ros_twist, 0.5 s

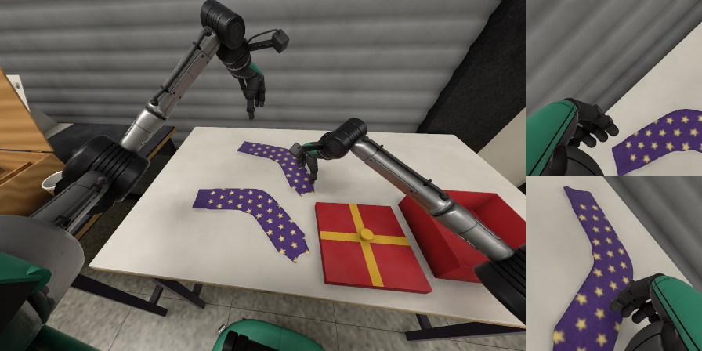R 576 7 883, 1 0 -100, 88 48 1, 68, tips 15 6 124, 21 88 126, 4 90 125, -12 90 122, -27 93 108. L 626 181 1060, -1 0 -100, -100 2 1, 68, tips 15 -6 124, 21 -88 126, 4 -90 125, -12 -90 122, -28 -93 108. Base. Head 15 37. Camera 145 23 1283, 68 21 -71, 26 -97 -4

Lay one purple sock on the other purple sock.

right_twist: {linear: {x: 0.000, y: 0.000, z: 0.000}, angular: {x: 0.00, y: 0.00, z: 0.00}}
right_gripper: {position: 0.042}
right_thumb: {thumb_x: 0.001, thumb_y: 0.026, thumb_z: -0.002}
right_index: {index_x: 0.000, index_y: -0.020, index_z: 0.000}
right_middle: {middle_x: 0.000, middle_y: -0.020, middle_z: 0.000}
right_ring: {ring_x: 0.000, ring_y: -0.025, ring_z: 0.000}
right_little: {little_x: 0.000, little_y: -0.030, little_z: 0.000}
left_twist: {linear: {x: 0.101, y: 0.095, z: -0.165}, angular: {x: 0.00, y: 0.01, z: -0.06}}
left_gripper: {position: 0.032}
left_thumb: {thumb_x: 0.000, thumb_y: -0.027, thumb_z: 0.000}
left_index: {index_x: 0.000, index_y: 0.026, index_z: 0.000}
left_middle: {middle_x: 0.000, middle_y: 0.030, middle_z: 0.000}
left_ring: {ring_x: 0.000, ring_y: 0.030, ring_z: 0.000}
left_little: {little_x: 0.000, little_y: 0.031, little_z: 0.001}
cmd_vel: {linear: {x: 0.000, y: 0.000}, angular: {z: 0.000}}
head: {pan: 0.00, tilt: 0.00}
